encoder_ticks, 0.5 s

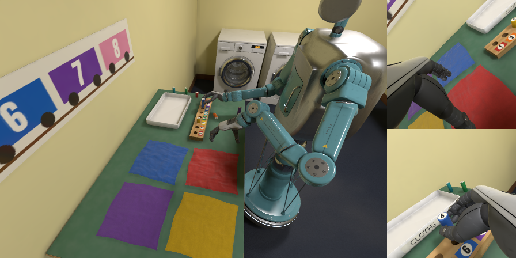R joints 9 10 -18 81 130 28 -38, 571 -217 87, 78 45 -43, 50 -87 0, 17, tips 16 32 125, 21 64 125, 5 64 125. L joints 22 54 -38 133 25 -82 55, 402 242 193, 0 0 -100, -100 0 0, 96, tips 15 12 123, 21 -106 124, 4 -106 125. Torso joints 396. Base. Camera 421 899 818, 15 -74 -66, -98 -20 1
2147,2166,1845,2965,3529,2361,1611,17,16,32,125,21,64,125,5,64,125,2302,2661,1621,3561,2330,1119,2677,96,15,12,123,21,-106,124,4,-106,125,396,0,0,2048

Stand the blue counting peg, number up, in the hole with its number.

2149,2162,1845,2950,3508,2353,1631,3,17,38,123,21,59,124,5,61,124,2301,2661,1621,3560,2330,1119,2677,96,15,12,123,21,-106,124,4,-106,125,397,0,0,2048
